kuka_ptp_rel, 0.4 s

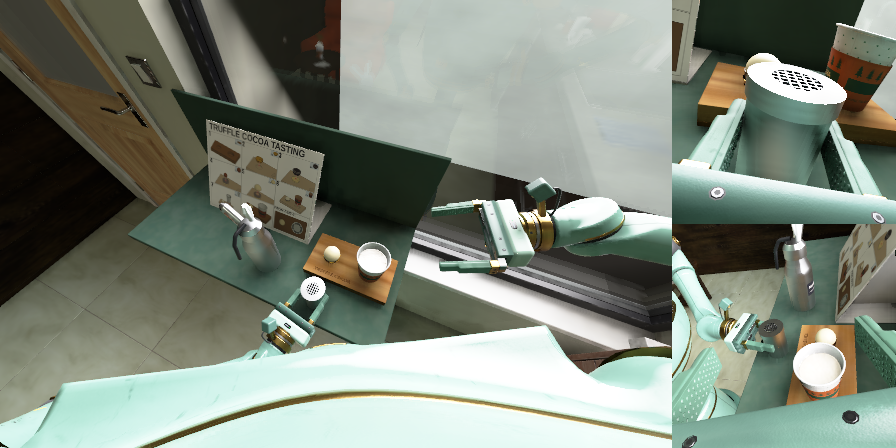R joints 61 94 -93 128 -28 41 -120, 296 -230 300, 22 91 -34, 97 -23 1, 110. L joints 11 31 -85 87 -94 -56 -29, 298 30 50, 78 -63 -3, -63 -78 2, 59. Torso joints 494. Base. Head -6 55. Camera 96 -8 661, 57 -6 -82, -10 -99 0

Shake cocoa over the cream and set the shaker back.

L: PTP_REL {A1 0.04, A2 -0.20, A3 -0.08, A4 -0.45, A5 -0.29, A6 -0.33, A7 0.36}
L: GRIP(79.6)
